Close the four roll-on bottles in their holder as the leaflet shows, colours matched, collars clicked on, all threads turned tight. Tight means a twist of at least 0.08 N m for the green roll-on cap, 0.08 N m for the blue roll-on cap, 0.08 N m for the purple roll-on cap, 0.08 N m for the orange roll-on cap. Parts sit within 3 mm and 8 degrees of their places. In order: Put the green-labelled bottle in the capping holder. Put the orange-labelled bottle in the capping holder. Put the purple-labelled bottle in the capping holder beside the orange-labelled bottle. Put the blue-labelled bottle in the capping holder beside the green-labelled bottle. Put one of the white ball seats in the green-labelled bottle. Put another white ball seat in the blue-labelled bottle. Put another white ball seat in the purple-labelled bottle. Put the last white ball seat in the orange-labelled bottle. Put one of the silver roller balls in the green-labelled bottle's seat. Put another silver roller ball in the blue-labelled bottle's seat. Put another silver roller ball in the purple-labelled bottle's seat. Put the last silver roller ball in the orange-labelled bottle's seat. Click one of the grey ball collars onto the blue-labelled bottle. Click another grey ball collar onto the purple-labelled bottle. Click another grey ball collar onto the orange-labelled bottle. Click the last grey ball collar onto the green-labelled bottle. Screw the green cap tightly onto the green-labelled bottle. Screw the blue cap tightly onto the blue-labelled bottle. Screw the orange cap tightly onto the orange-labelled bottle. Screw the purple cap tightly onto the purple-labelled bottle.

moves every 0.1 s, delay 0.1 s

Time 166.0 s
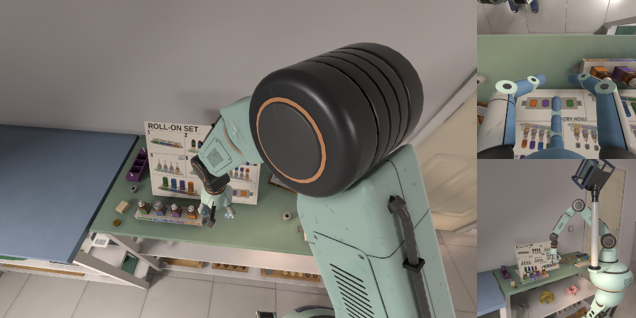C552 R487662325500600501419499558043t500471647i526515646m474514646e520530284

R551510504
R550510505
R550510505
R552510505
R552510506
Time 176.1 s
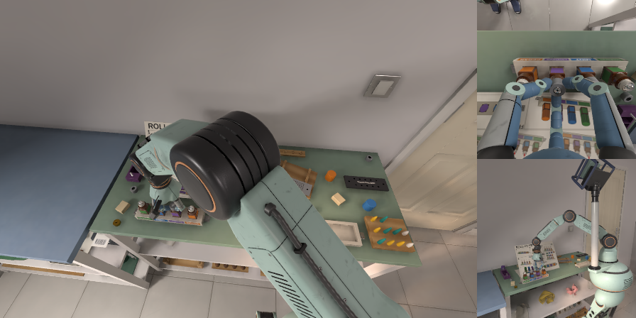C552 R444668331499600499419500559020t500484645i516510645m484509645e497552288

hold
R500502500
R500504500t500520489i476486484m525486484
Rt500507497i491495496m509495496
Rt500499500i501500500m499500500
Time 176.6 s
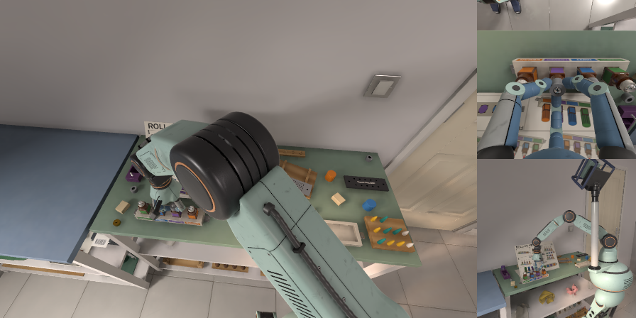C552 R444669331500600499419500559020t500483645i516510645m484509645e497552288

Rt500497500i503501500m498502500
Rt500495500i504502500m497502500
Rt500489500i508505501m492505500
Ri508505501
Ri505503501m495504501
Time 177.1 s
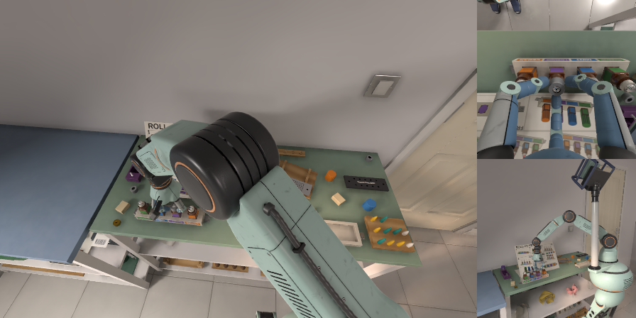C552 R444669331499600499419500559035t500475646i522513646m478512646e497552288

Rm498502501
Rt500500501
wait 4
R500490500
R500480500
R500477499
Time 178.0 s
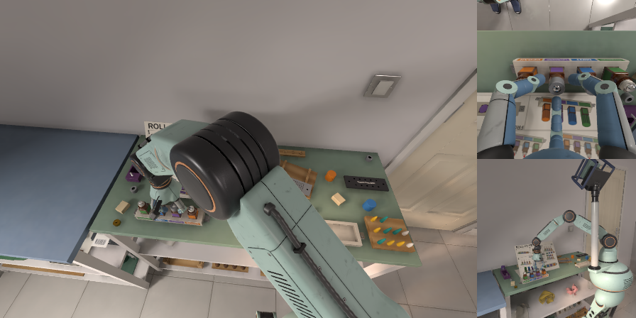C552 R444667331499600499419500559043t500471647i526515646m474515647e498551288

R500480499
R500488500
hold
hold
hold
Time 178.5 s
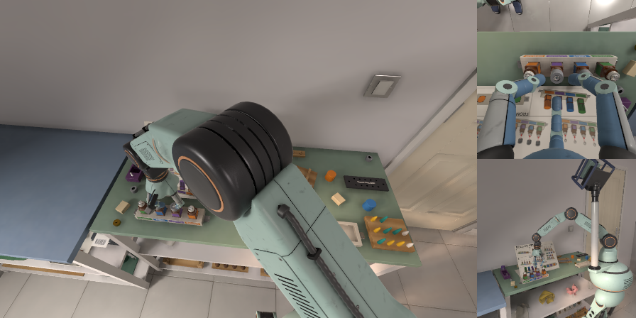C552 R444659331499600499419500559043t500471647i526515646m474515647e500547286

B500497500
B500491500
R501499500 B501485500
B501479500
B502474500
B502471500
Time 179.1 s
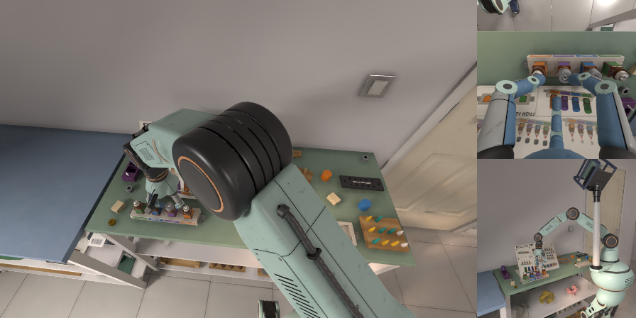C552 R444659331500600499419501559043t500471647i526515646m474515647e501547286

B502468500
B501466500
B501466500
B502467500
B502468500
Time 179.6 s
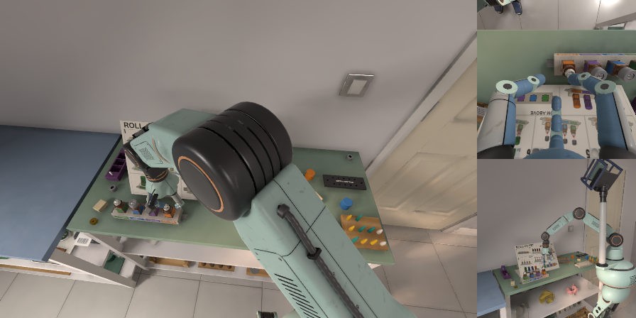C552 R444659331499600499419500559043t500471647i526515646m474515647e499547286

B502471500
B501475500
B501480500
B501486500
B500493500
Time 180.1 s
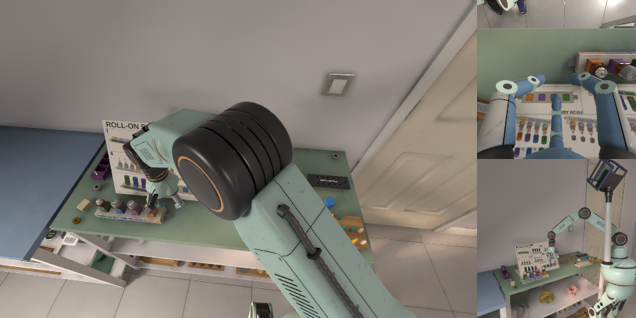C552 R444659331499600499419500559043t500471647i526515646m474515647e499547286

hold
hold
hold
hold
hold
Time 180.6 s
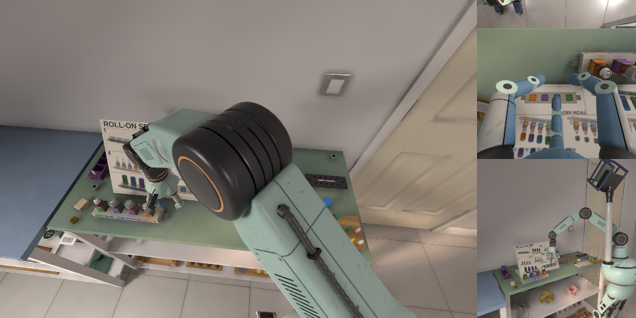C552 R444659331500600499419500559043t500471647i526515646m474515647e500547286

hold
hold
R515500501500501500500
R531500503500502500500
R543499504501504500500
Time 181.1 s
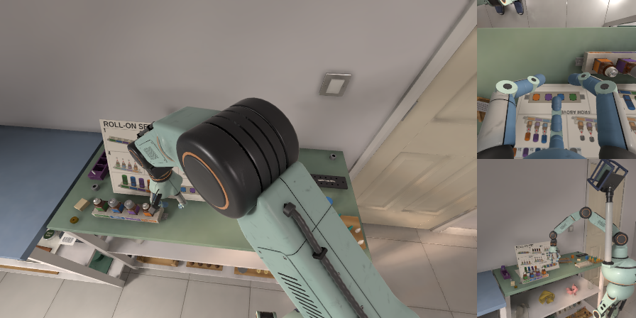C552 R447659331500600499419501559043t500471647i526515646m475515647e501546286

R549499504501505500500
R552500504501506499500
R552500504501506499500
R553500504501506499500
R552500505501505499500
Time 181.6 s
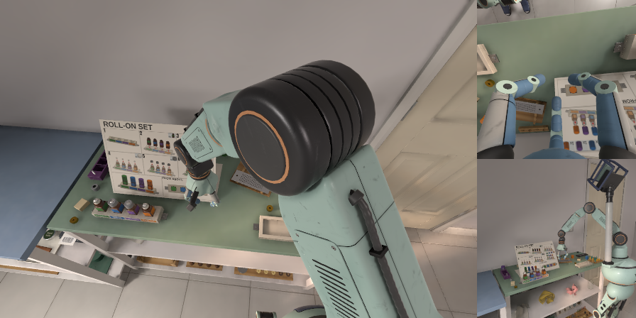C552 R473659334499600500425499566043t500471647i526515646m475515647e515535287

R551500507501505499500
R552500509500506499500
R552499511500506499500
R550500514501506499500
R549500517501506499500
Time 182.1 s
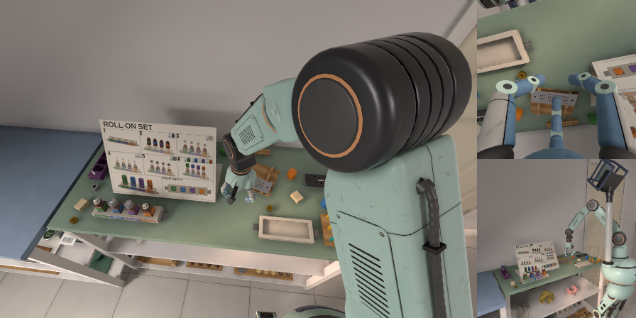C552 R505659340500600502434499575043t500471647i526515646m475515647e529530288

R548500519501506499500
R548500520501506499500
R548500520501506499500
R548501521502506499500
R548501522502505499500
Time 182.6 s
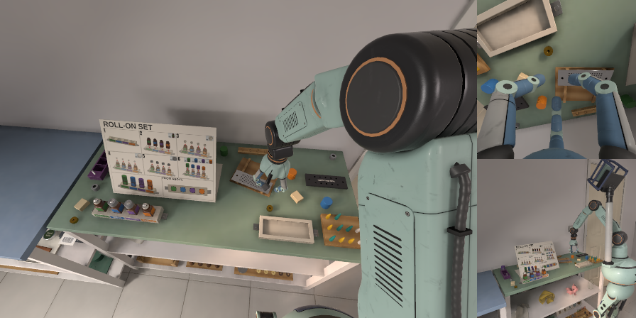C552 R532659351501600504443498582043t500471647i526515646m475515647e543530293

R546502523501505499500
R546504526501506500500
R545507528501506500500
R543508528502506499500
R542508529502506499500
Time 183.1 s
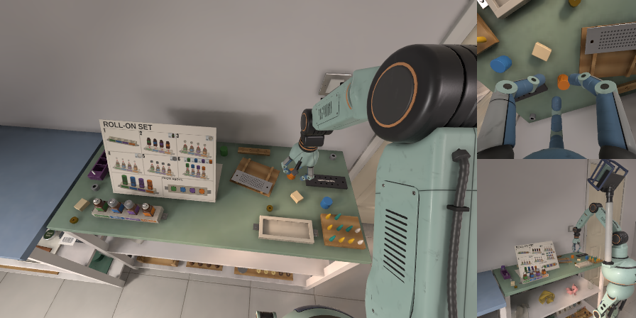C552 R557661365501600505452496587043t500471647i526515646m475515647e555536299

R542509531502506499500
R541511531502506500500
R541511531502505500500
R541510531502505499500
R540510531501506499500
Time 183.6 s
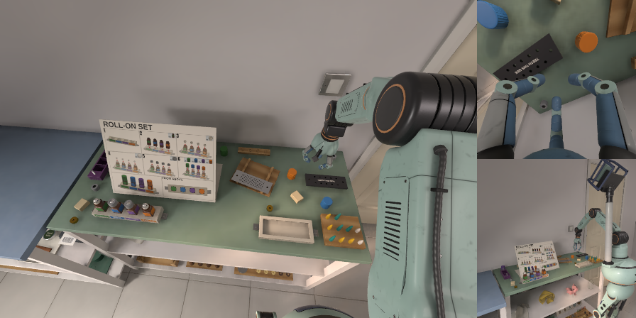C552 R581666382502600507461494592043t500471647i526515646m475515647e566549309

R540510531502506500500
R540511530502506500500
R541513530502506500500
R538515529502505499500
R526517520502503499500
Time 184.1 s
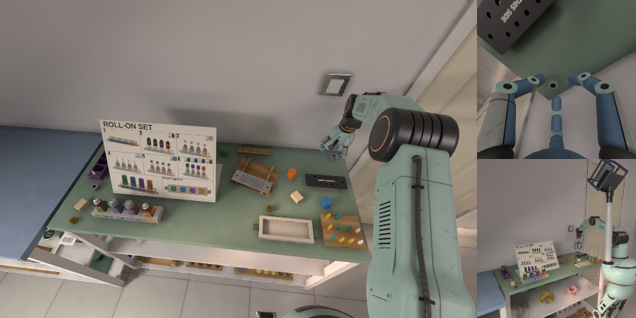C552 R603673399502600509472492596043t500471647i526515646m475515647e578570317

R515518512
R506511506
hold
R500500500
hold
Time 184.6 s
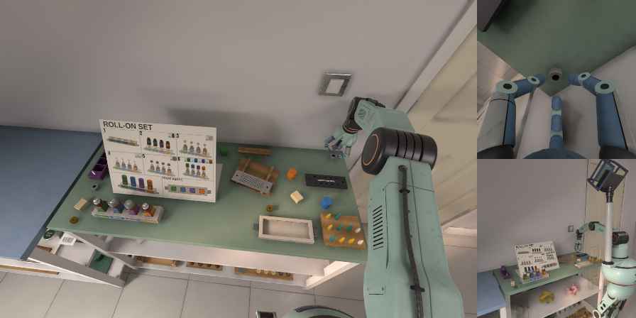C552 R609678403503599510474491596043t500471647i526515646m475515647e582585320

R500501500
R500508500
R499516499
R499519499
R500515500
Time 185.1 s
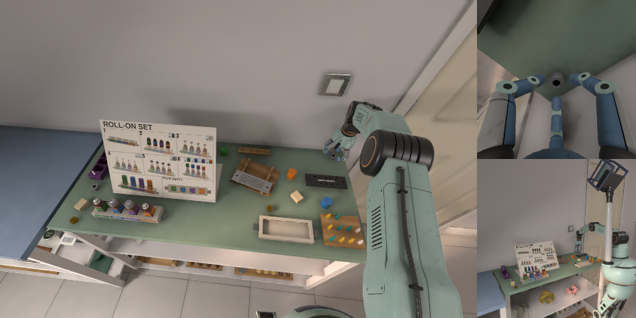C552 R609683403503599510474491596043t500471647i526515646m475515647e582587320

R500509500
hold
R500500500
Rt500506500i496498500m504497500
hold
Rt500506500m504497500
